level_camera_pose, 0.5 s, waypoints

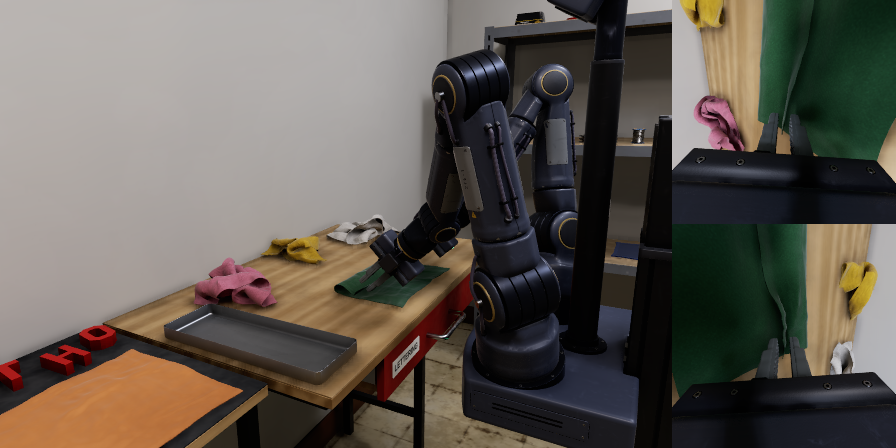R 176 388 1232, -62 70 37, -60 -72 35, 14. L 61 390 1046, -61 70 37, 60 71 -35, 14. Base. Camera 1219, -1 24 97, 100 3 0
R544597558438570537440428535014 L515597512439570537560571465014 B500500500

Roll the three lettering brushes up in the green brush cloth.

R542591556450581530430442541040 L516592514451582529571557458040
